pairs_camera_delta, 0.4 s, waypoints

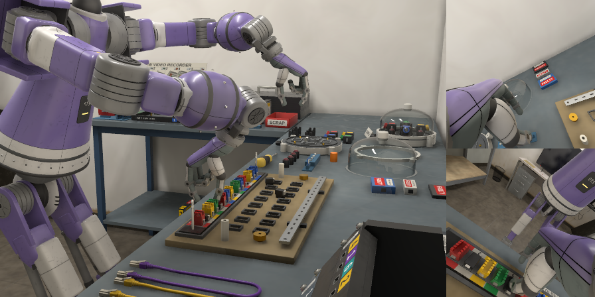R -37 107 1103, 8 98 19, -94 1 34, 18, tips 15 24 124, 15 70 125, 7 44 74, -10 40 66. L 198 -134 1412, 0 98 21, -100 -1 8, 19, tips 15 -23 125, 15 -70 125, 6 -43 74, -10 -40 66. Base. Camera 384, 0 -98 -21

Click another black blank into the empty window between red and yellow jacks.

R: position x=+0 y=-6 z=-2 rotation rx=+0.6 ry=-0.2 rz=+1.0 grip=+1 thumb thumb_x=+0 thumb_y=+0 thumb_z=+0 index index_x=+0 index_y=+0 index_z=+0 middle middle_x=+0 middle_y=+0 middle_z=+0 ring ring_x=+0 ring_y=+0 ring_z=-1 | L: position x=+0 y=-1 z=+0 rotation rx=+0.0 ry=+0.0 rz=-0.1 grip=-1 thumb thumb_x=+0 thumb_y=+0 thumb_z=+0 index index_x=+0 index_y=+0 index_z=+0 middle middle_x=+0 middle_y=-1 middle_z=-1 ring ring_x=+0 ring_y=-1 ring_z=-1 | base forward=+0 left=+0 turn_left=+0.0
